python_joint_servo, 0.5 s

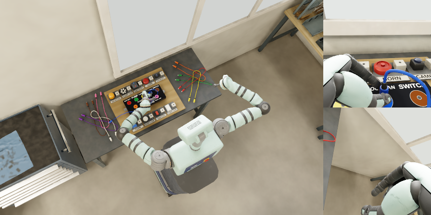R joints 117 121 -108 130 -149 104 -146, 358 -501 1061, -17 -19 -97, 77 -64 0, 11, tips 13 23 104, 13 55 105, 5 37 63. L joints 75 42 -82 92 31 -42 143, 602 8 898, 18 -71 -69, -97 -23 -1, 1, tips 14 -29 104, 14 -49 106, 5 -38 53. Torso joints 244. Base. Camera -54 407 2694, 26 -22 -94, -47 -88 7
right.servo_j([2.049, 2.116, -1.887, 2.269, -2.609, 1.807, -2.541])
right.gripper.move(0.011)
right.move_thumb(0.013, 0.023, 0.104)
right.move_index(0.013, 0.055, 0.105)
right.move_middle(0.005, 0.037, 0.063)
left.servo_j([1.303, 0.742, -1.430, 1.599, 0.534, -0.730, 2.502])
left.gripper.move(0.001)
left.move_thumb(0.014, -0.029, 0.104)
left.move_index(0.014, -0.049, 0.106)
left.move_middle(0.005, -0.038, 0.053)
torso.move(0.244)
base.move(0.000, 0.000, 0.000)

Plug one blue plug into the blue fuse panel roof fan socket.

right.move_index(0.013, 0.056, 0.106)
left.servo_j([1.302, 0.740, -1.430, 1.597, 0.534, -0.730, 2.502])
left.gripper.move(0.000)
left.move_thumb(0.015, -0.045, 0.098)
left.move_index(0.017, -0.032, 0.100)
